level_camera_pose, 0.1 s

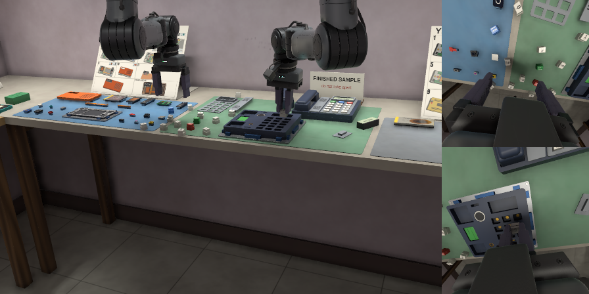R 166 427 1340, -2 99 10, 89 6 -44, 17. L -181 393 1468, 0 100 0, 91 0 -42, 94. Base. Camera 494, -2 38 93, 100 6 0
R541607585498599510589506456017 L455598617500600500591500458094 B500500500

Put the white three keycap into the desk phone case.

R542608583497599511591507458013
